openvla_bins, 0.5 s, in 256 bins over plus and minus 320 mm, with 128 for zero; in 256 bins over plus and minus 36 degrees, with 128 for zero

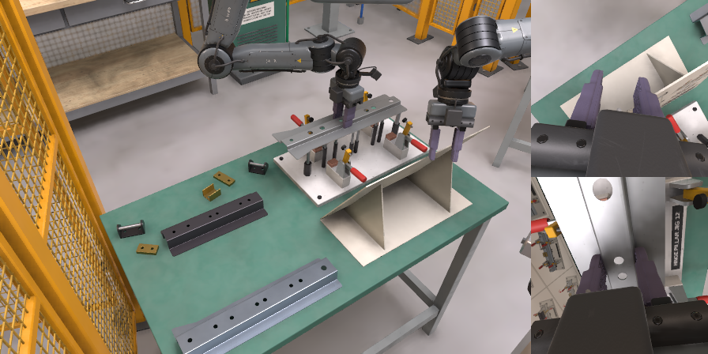R 227 -170 1305, 2 73 69, -51 -58 63, 36. L 413 -52 1030, -2 93 36, -98 -9 19, 38. Base. Camera 986, -2 -72 -69

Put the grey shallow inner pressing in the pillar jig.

147 128 157 129 127 128 59 128 128 128 128 128 128 104 128 128 128
